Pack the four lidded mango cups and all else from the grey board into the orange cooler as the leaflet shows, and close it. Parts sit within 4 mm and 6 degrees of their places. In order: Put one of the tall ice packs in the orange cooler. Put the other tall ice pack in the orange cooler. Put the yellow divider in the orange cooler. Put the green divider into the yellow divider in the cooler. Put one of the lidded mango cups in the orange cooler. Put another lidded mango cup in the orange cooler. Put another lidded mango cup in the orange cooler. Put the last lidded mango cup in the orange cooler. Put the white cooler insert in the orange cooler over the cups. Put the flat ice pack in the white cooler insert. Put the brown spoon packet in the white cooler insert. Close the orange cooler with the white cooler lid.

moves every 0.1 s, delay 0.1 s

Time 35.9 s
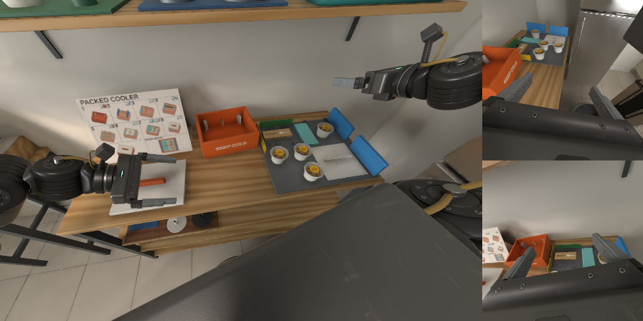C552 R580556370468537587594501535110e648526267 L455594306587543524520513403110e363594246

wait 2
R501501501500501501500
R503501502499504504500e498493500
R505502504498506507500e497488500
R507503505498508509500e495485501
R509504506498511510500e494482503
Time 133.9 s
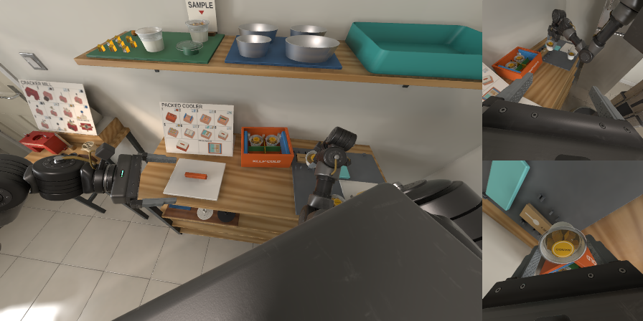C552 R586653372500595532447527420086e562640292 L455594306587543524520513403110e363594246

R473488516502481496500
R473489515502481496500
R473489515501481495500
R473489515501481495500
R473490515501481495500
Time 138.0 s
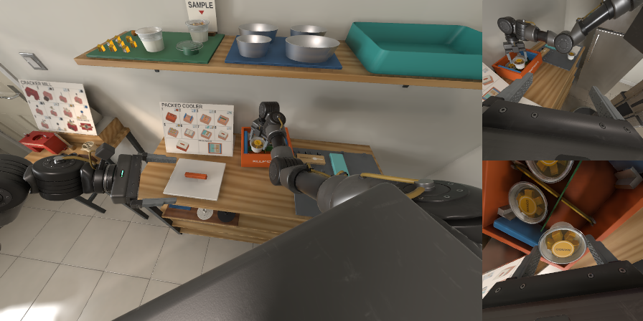C552 R522663403486599496572507431086e539614329 L455594306587543524520513403110e363594246

R500516498494500498500
R500519499496501499500
R501521499
R500520500500500500500
R500518500
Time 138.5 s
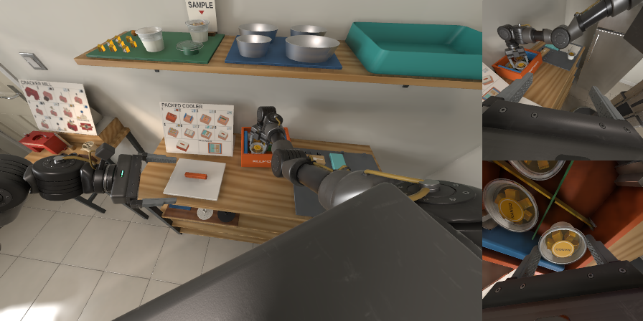C552 R522673402488598487571500430086e541611333 L455594306587543524520513403110e363594246

R500516500
R500513500
R500510500500500500510
R500505500500500500506
hold
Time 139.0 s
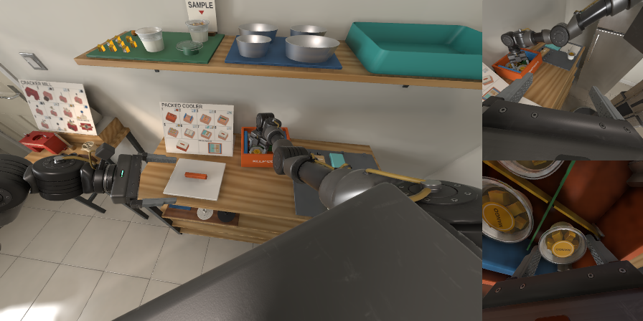C552 R522680402488598487571500430091e541609335 L455594306587543524520513403110e363594246

hold
hold
hold
R501487501
R502473502
R502461502
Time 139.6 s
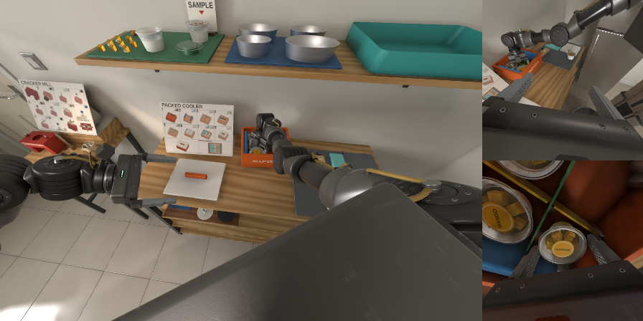C552 R522677403488598488571500430092e541610334 L455594306587543524520513403110e363594246

R502456502500502500516
R504463506498513502500
R506474510497524506500
R511485509497532508500
R517492504498535508500
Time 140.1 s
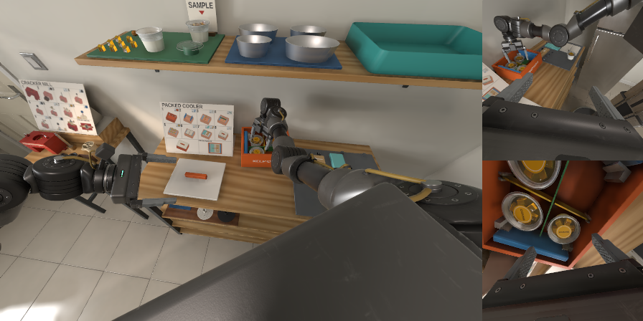C552 R525659406480597490553502415108e540609334 L455594306587543524520513403110e363594247

R523495495499537508500
R527495488501537508500
R531496480502536508500
R535496474502535508500e501530465
R538496469502534508500
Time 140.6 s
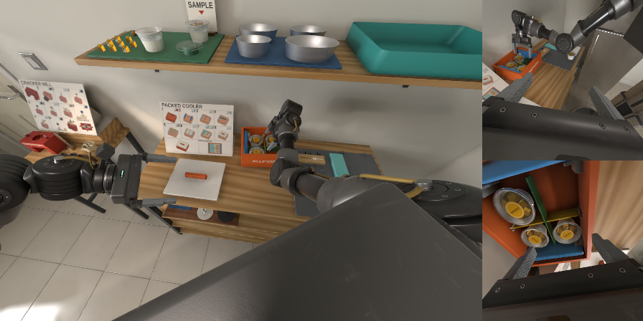C552 R538656401464593510487506401108e539623320 L455594306587543524520513403110e363594246

R541496466503534508500
R541497463503532507500
R541498462503531506500
R541498462502531505500
R541500461501532505500
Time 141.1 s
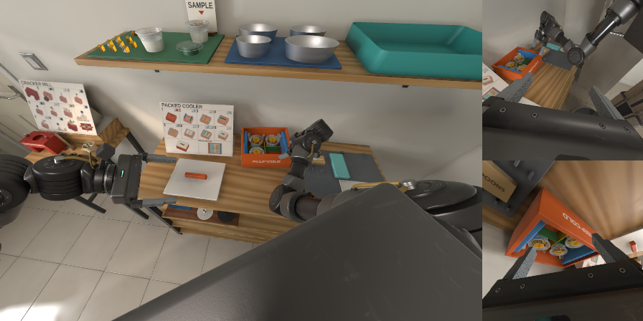C552 R560654382466586538432505427108e538635300 L455594306587543524520513403110e363594246

R541502460500533504500
R542503459499534504500
R541505459497535504500e513514462
R540507459496536504500e519514459
R539509459494537504500
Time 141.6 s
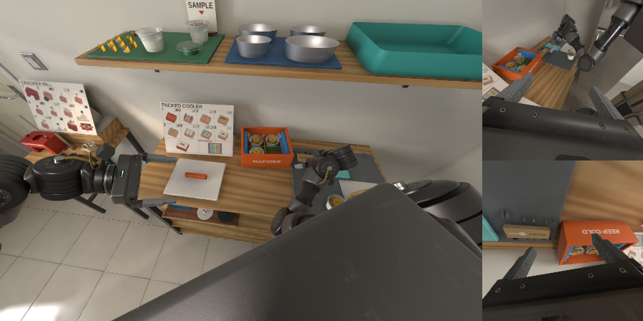C552 R582655360488585551402497482108e543642281 L455594306587543524520513403110e363594246

R536510460493536504500
R533512461492535504500
R530514461490535504500
R529514461490535505500
R527513463490534505500
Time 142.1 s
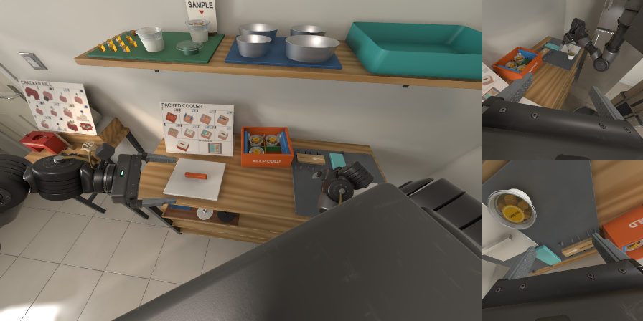C552 R600661339513592537412493546108e565644256 L455594306587543524520513403110e363594247

R522512468491530504500
R518510474492525503500
R512507481495518503500
R507504488497511502500
R504502494498505501500
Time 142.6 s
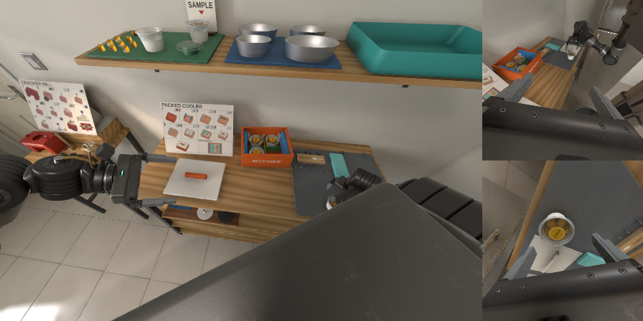C552 R610667325519597517442497581108e578641248 L455594306587543524520513403110e363594246

R502501497499502500500
R501500499499501500500
hold
R500500500
hold
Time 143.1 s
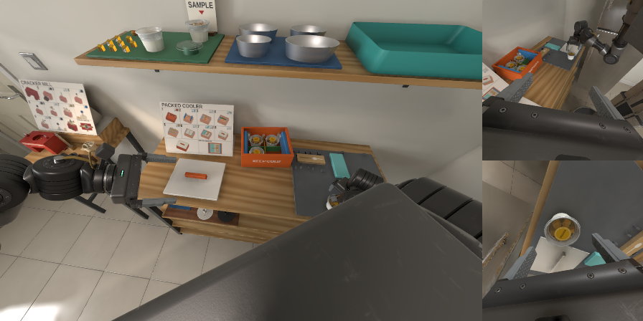C552 R611667324519597515444499583108e579641248 L455594306587543524520513403110e363594246

R500501500
R500505501499500502500
R501511502497500504500
R502518502496500504500
R502522502497500503500
R502522502
